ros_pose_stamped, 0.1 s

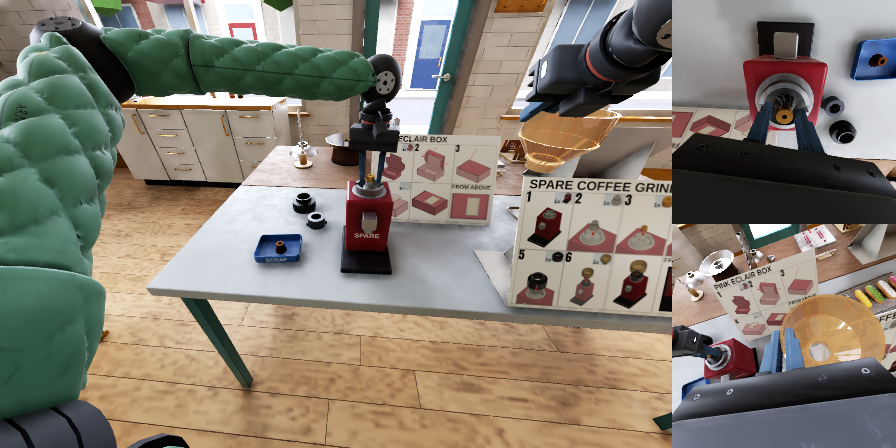R 627 -216 400, 80 3 -60, 3 -100 0, 7. L 690 50 230, 0 0 -100, 4 100 0, 32. Camera 147 18 478, 78 18 -60, 22 -98 0
right_pose: {position: {x: 0.6272, y: -0.2164, z: 0.3997}, orientation: {x: -0.895, y: -0.015, z: -0.446, w: 0.009}}
right_gripper: {position: 0.0065}
left_pose: {position: {x: 0.6900, y: 0.0498, z: 0.2299}, orientation: {x: 0.020, y: 1.000, z: -0.001, w: 0.002}}
left_gripper: {position: 0.0325}

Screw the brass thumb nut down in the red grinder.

right_pose: {position: {x: 0.6267, y: -0.2163, z: 0.4000}, orientation: {x: -0.895, y: -0.016, z: -0.447, w: 0.008}}
right_gripper: {position: 0.0000}
left_pose: {position: {x: 0.6898, y: 0.0496, z: 0.2307}, orientation: {x: -0.218, y: 0.976, z: 0.000, w: 0.002}}
